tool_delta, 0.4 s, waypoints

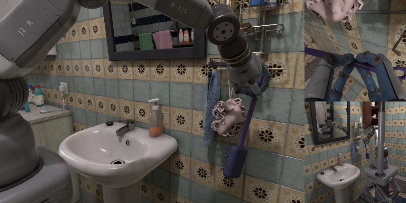R 282 84 515, 61 69 40, 80 -51 -33, 11, tips 0 -12 122, 12 0 122, 0 13 123, -13 0 123. Camera 1142, 0 21 98, 100 2 0

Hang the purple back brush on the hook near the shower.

R516504524505499498489t500516490i479499487m498477485r524499485
